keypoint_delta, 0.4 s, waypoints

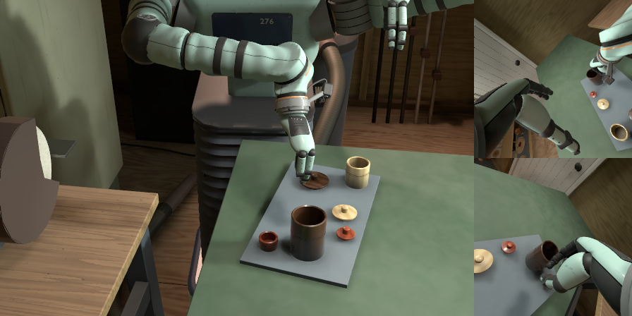R 111 640 953, -1 100 2, 12 2 -99, 5, tips 13 26 103, 14 50 104, 5 37 61. L 278 417 1083, 0 100 0, 6 0 100, 81, tips 13 10 103, 18 -89 104, 3 -90 105. Camera 769, -1 53 85, 100 2 0

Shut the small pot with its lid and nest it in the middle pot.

R567560473501500503506499491t499497501i499506501m500500501 L503500500
